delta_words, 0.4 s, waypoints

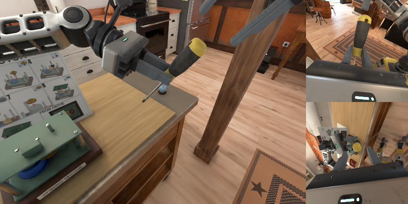R 106 49 240, -53 82 23, 78 58 -25, 58. L 31 153 264, 89 36 -29, -32 1 -95, 26. Base. Head 18 41. Camera 461, 0 66 75, 100 0 0

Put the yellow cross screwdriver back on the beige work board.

R down 1 tipaway 0 L left 1 down 2 tipaway 0 close 10
